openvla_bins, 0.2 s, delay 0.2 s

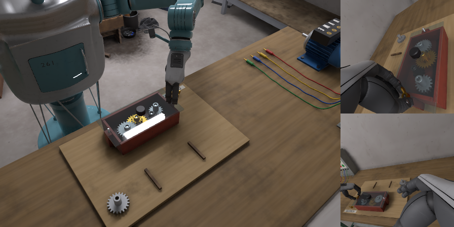R -426 -127 588, 60 -3 80, 54 75 -38, 96, tips 15 -12 123, 21 106 124, 4 106 125. L 7 -53 818, -2 67 74, 6 -74 67, 15, tips 26 -32 124, 23 -63 125, 6 -61 125. Camera 655, 3 -67 -74

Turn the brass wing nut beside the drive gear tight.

128 128 128 128 128 128 255 128 128 128 128 128 128 128 128 128 130 114 125 129 114 114 95 128 126 128 128 130 129 128 128 128
